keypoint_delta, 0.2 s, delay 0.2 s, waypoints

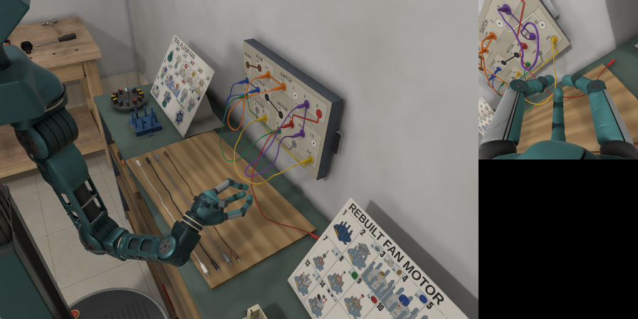R 26 729 740, 79 11 61, 11 94 -32, 16, tips 0 -17 153, 14 8 153, -14 8 153. Base. Camera 1766, 1 63 77, 100 -2 0

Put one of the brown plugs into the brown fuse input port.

R503492474474556522474556502t500500500i501501500m500500500 B500500500
